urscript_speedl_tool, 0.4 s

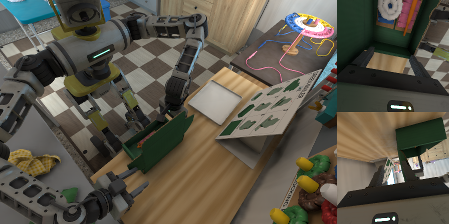R -63 565 133, 62 53 58, -69 1 72, 49. L 45 609 376, -1 100 -1, -69 0 73, 98. Base. Camera 687, 5 82 57, 100 -6 0

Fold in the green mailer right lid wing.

speedl(in_tool([-0.060, 0.068, 0.091, 0.00, 0.00, 0.00]), a=5) # right
rq_move(140) # right
speedl(in_tool([0.000, 0.002, 0.000, 0.00, 0.00, 0.00]), a=5) # left
rq_move(28) # left
set_base([0.000, 0.000, 0.000])
